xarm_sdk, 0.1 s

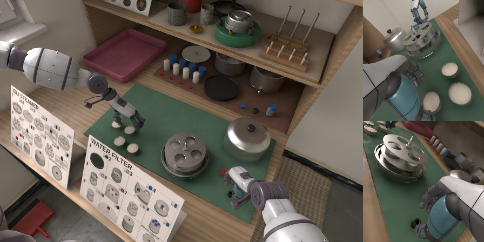R 620 -298 74, 0 1 -100, 69 72 0, 38, tips 21 29 153, 34 87 154, 9 87 155. L 610 266 78, 2 0 -100, -33 94 -1, 73, tips 22 -11 153, 34 -106 155, 9 -104 155. Base. Camera 201 -303 926, 53 34 -77, 58 -82 3
right.set_servo_cartesian([620.1, -298.4, 74.1, 179.9, -0.4, 136.1])
right.set_gripper_position(274)
right.move_thumb(21.3, 28.5, 153.0)
right.move_index(33.8, 87.3, 154.3)
right.move_middle(8.9, 87.5, 154.8)
left.set_servo_cartesian([609.9, 265.6, 78.0, -179.7, 0.9, -160.8])
left.set_gripper_position(525)
left.move_thumb(21.7, -10.9, 153.5)
left.move_index(33.8, -106.0, 154.8)
left.move_middle(9.2, -103.7, 154.6)
base.move(0.0, 0.0, 0.0)

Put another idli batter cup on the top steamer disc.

right.set_servo_cartesian([620.0, -298.8, 72.7, 179.9, -0.5, 136.1])
right.set_gripper_position(276)
right.move_thumb(21.4, 28.3, 153.0)
right.move_index(33.8, 87.0, 154.3)
right.move_middle(8.9, 87.5, 154.7)
left.set_servo_cartesian([610.1, 267.6, 75.0, -179.8, 1.0, -161.1])
left.set_gripper_position(514)
left.move_thumb(21.7, -11.9, 153.5)
left.move_index(33.8, -104.3, 154.9)
left.move_middle(8.9, -102.7, 154.6)
base.move(0.1, 0.0, 0.0)
